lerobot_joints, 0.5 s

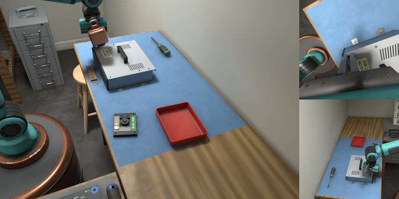R joints -1 -12 119 0 73 108, 517 5 71, 0 0 -100, 95 -30 0, 8. Camera 195 -957 633, 40 62 -67, 85 -52 3
{"j1.pos": -0.6, "j2.pos": -12.3, "j3.pos": 119.0, "j4.pos": 0.1, "j5.pos": 73.4, "j6.pos": 108.3, "grip.pos": 7}

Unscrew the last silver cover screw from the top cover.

{"j1.pos": -0.5, "j2.pos": -12.4, "j3.pos": 119.1, "j4.pos": 0.1, "j5.pos": 73.1, "j6.pos": 36.4, "grip.pos": 0}
